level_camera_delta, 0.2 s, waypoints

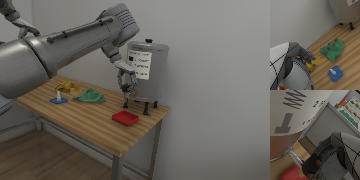R -24 243 848, 0 100 0, 97 0 -24, 36, tips 15 26 133, 25 78 135, 6 78 135, -11 72 132. L -538 93 879, 0 100 0, -59 0 -81, 104, tips 9 10 133, 25 -112 135, 6 -113 135, -11 -113 131. Camera 1226, 3 29 96, 99 -10 0

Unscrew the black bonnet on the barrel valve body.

R500499500500452500484t504541483i497472491m500486495r500499500 L500500500500500500500
